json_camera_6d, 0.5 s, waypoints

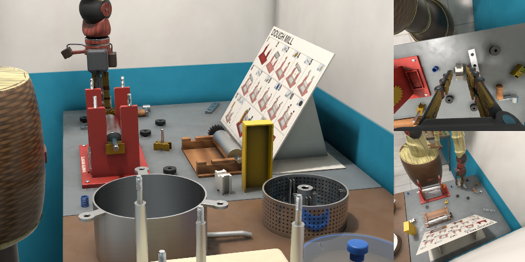R -254 -47 1716, 1 95 30, -8 -30 95, 38. Camera 523, -1 -95 -30
{"arm": {"position": [-0.254, -0.047, 1.716], "rotation": [-0.997, 0.035, -0.073, -0.080, -0.300, 0.951], "gripper": 0.038}}

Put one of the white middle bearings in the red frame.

{"arm": {"position": [-0.254, -0.038, 1.718], "rotation": [-0.997, 0.037, -0.072, -0.080, -0.302, 0.950], "gripper": 0.011}}
